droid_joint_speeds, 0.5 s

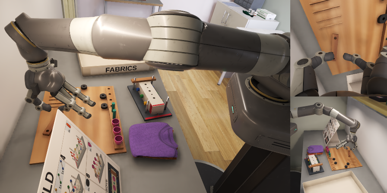R joints -39 78 -64 61 35 94 125, 729 132 71, -10 -3 -99, -98 -19 10, 25, tips 0 -25 158, 30 125 157, 0 23 160, -30 124 157. Torso joints 773. Camera 367 574 588, 10 -77 -62, -96 -23 14

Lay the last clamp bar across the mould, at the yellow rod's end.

[0.04, 0.10, 0.02, -0.13, 0.06, -0.02, 0.17, 0.84, 0.000, 0.000, 0.000, 0.000, 0.000, 0.000, 0.000, 0.000, 0.000, 0.000, 0.000, 0.000, 0.000]
